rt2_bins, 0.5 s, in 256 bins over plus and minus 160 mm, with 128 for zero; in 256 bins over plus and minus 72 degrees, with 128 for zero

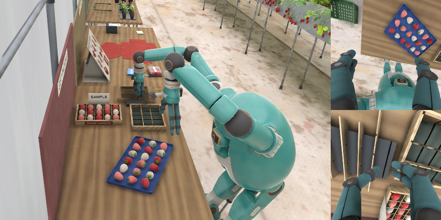R 390 -603 77, -1 2 -100, -11 99 2, 25, tips 0 -22 146, 12 21 147, -12 21 147. L 484 140 355, 0 0 -100, 0 -100 0, 126, tips 0 75 145, 12 -74 147, -12 -74 147. Camera 905 1157 1027, -32 -81 -50, -94 32 8

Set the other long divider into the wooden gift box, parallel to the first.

0 125 102 118 126 128 103 204 128 128 128 128 128 128 128 128 128 128 128 128 128 128 128 0 128 128 128 128 128 128 128 128 128
